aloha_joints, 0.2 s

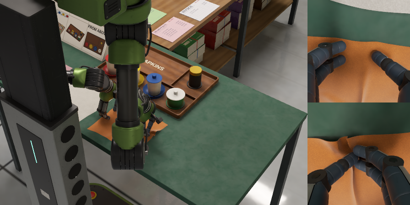R joints -37 -38 120 -29 -53 -130, 254 -141 798, -1 0 -100, -100 1 1, 0, tips 0 -9 146, 12 1 147, -12 -1 146. L joints -57 -28 114 -35 -67 -116, 256 53 797, -1 0 -100, 100 -2 -1, 37, tips 0 28 145, 12 -27 146, -12 -27 147. Torso joints 685. Base. Camera -771 -979 2168, 58 45 -67, 61 -79 -1
[-0.996, -0.482, 1.997, -0.610, -1.165, -2.017, 0.30, 0.000, 0.028, 0.145, 0.012, -0.027, 0.146, -0.012, -0.027, 0.147, -0.650, -0.660, 2.087, -0.508, -0.921, -2.273, 0.00, 0.000, -0.009, 0.146, 0.012, 0.001, 0.147, -0.012, -0.001, 0.146, 0.685, 0.000, 0.000, 0.000]

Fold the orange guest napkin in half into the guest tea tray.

[-0.996, -0.483, 2.002, -0.609, -1.169, -2.019, 0.32, 0.000, 0.031, 0.146, 0.012, -0.029, 0.146, -0.012, -0.029, 0.147, -0.648, -0.659, 2.083, -0.506, -0.920, -2.274, 0.00, 0.000, 0.024, 0.123, 0.012, -0.025, 0.131, -0.012, -0.025, 0.130, 0.685, 0.000, 0.000, 0.000]
